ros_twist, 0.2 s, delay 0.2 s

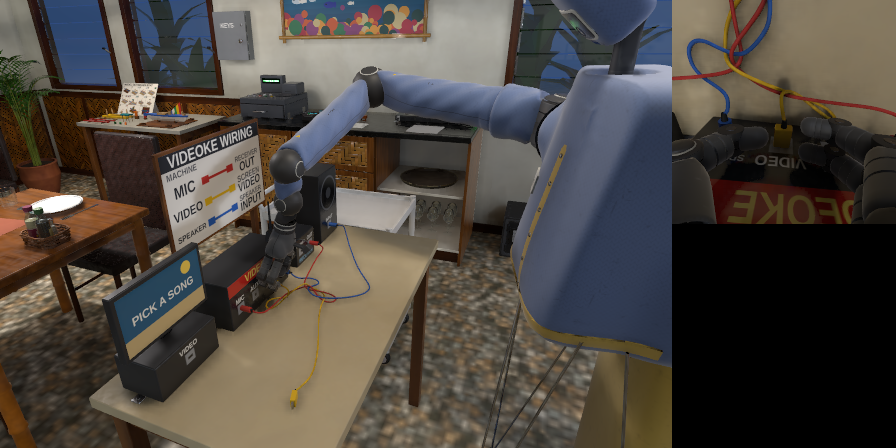R 798 -127 61, 23 -4 -97, 13 99 -2, 32, tips 0 -28 159, 15 26 160, -15 27 160. Base. Camera 351 916 747, 22 -88 -42, -97 -23 -3

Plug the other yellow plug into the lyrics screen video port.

twist: {linear: {x: -0.103, y: 0.186, z: 0.019}, angular: {x: -0.03, y: -0.38, z: 1.01}}
gripper: {position: 0.032}
thumb: {thumb_x: 0.000, thumb_y: 0.000, thumb_z: 0.000}
index: {index_x: 0.000, index_y: 0.000, index_z: 0.000}
middle: {middle_x: 0.000, middle_y: 0.000, middle_z: 0.000}
cmd_vel: {linear: {x: 0.000, y: 0.000}, angular: {z: 0.00}}
